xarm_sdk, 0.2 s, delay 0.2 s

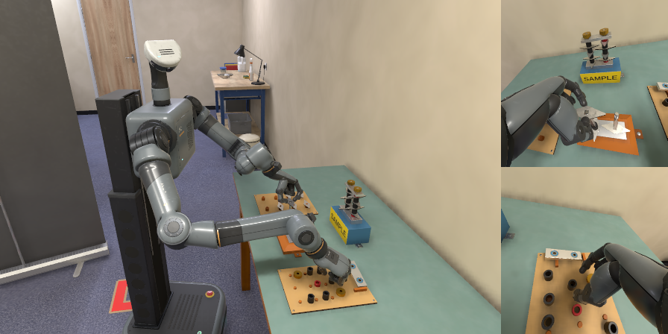R 662 -357 54, 3 33 -94, 95 -31 -8, 20, tips 17 20 124, 26 70 125, 6 43 74, -13 40 66. L 532 -87 147, 15 -31 -94, -74 -66 10, 11, tips 17 -26 108, 25 -64 110, 6 -45 64, -14 -43 57. Base. Camera 478 -1142 754, -8 91 -40, 100 9 0
right.set_servo_cartesian([661.8, -357.4, 53.9, -175.0, -18.7, 70.2])
right.set_gripper_position(180)
right.move_thumb(17.3, 19.9, 123.6)
right.move_index(25.6, 69.9, 125.0)
right.move_middle(5.6, 43.5, 74.4)
right.move_ring(-13.1, 40.3, 66.3)
left.set_servo_cartesian([531.9, -87.1, 147.3, 173.7, -19.2, -46.1])
left.set_gripper_position(101)
left.move_thumb(17.0, -26.5, 108.1)
left.move_index(25.4, -63.6, 109.8)
left.move_middle(5.6, -45.2, 64.2)
left.move_ring(-13.6, -43.0, 57.3)
base.move(0.0, 0.0, 0.0)

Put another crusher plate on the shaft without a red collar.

right.set_servo_cartesian([663.1, -352.5, 43.2, -175.0, -18.6, 70.2])
right.set_gripper_position(132)
right.move_thumb(17.2, 23.4, 123.1)
right.move_index(25.4, 67.5, 124.5)
right.move_middle(5.6, 44.0, 74.8)
right.move_ring(-13.1, 40.3, 67.2)
left.set_servo_cartesian([532.1, -87.5, 137.8, 173.7, -19.2, -46.1])
left.set_gripper_position(0)
left.move_thumb(17.3, -29.4, 106.2)
left.move_index(24.5, -58.5, 107.4)
left.move_middle(5.6, -45.2, 64.3)
left.move_ring(-13.6, -43.0, 57.4)
